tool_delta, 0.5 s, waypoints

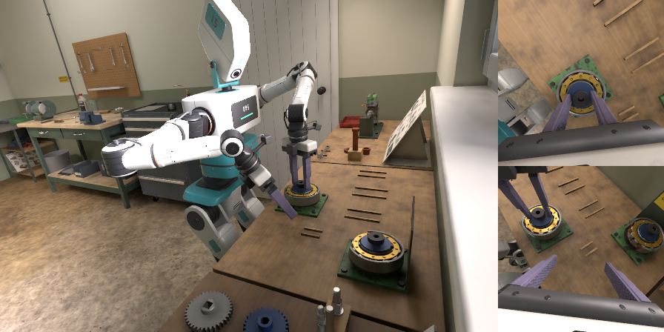R 50 446 789, 47 87 17, 33 0 -94, 119. L 137 473 981, 0 100 0, 60 0 -80, 49. Base. Camera 1363, -4 36 93, 99 12 0

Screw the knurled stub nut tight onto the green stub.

R500500500 L500500500501500579481 B500500500
